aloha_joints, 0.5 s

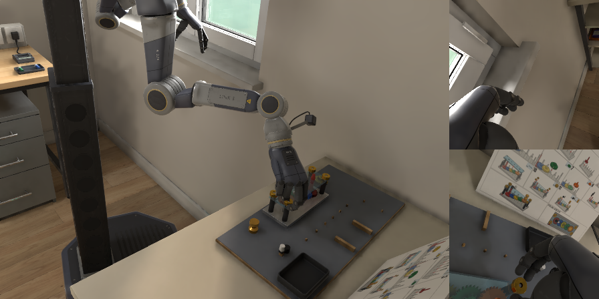R joints 45 10 1 84 -27 -68 48, 323 -566 90, 0 0 -100, -1 -100 0, 23, tips 15 28 124, 24 66 125, 6 66 125, -10 40 64, -21 39 58. L joints -92 -39 77 137 34 -93 20, 314 178 253, -16 6 -98, -93 34 17, 96, tips 15 12 123, 21 -106 124, 4 -106 125, -13 -107 122, -28 -104 102. Torso joints 733. Base. Camera -163 -1142 671, 39 76 -53, 91 -41 8
[-1.598, -0.682, 1.344, 2.387, 0.595, -1.617, 0.346, 1.00, 0.015, 0.012, 0.123, 0.021, -0.106, 0.124, 0.004, -0.106, 0.125, -0.013, -0.107, 0.122, -0.028, -0.104, 0.102, 0.794, 0.181, 0.025, 1.464, -0.472, -1.183, 0.836, 0.24, 0.015, 0.028, 0.124, 0.024, 0.066, 0.125, 0.006, 0.066, 0.125, -0.010, 0.040, 0.064, -0.021, 0.039, 0.058, 0.733, 0.000, 0.000, 0.000]

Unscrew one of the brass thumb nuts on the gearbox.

[-1.599, -0.682, 1.344, 2.387, 0.595, -1.617, 0.346, 1.00, 0.015, 0.012, 0.123, 0.021, -0.106, 0.124, 0.004, -0.106, 0.125, -0.013, -0.107, 0.122, -0.028, -0.104, 0.102, 0.803, 0.176, 0.029, 1.471, -0.446, -1.170, 0.794, 0.14, 0.016, 0.036, 0.123, 0.023, 0.062, 0.125, 0.006, 0.061, 0.124, -0.010, 0.040, 0.065, -0.021, 0.039, 0.059, 0.733, 0.000, 0.000, 0.000]
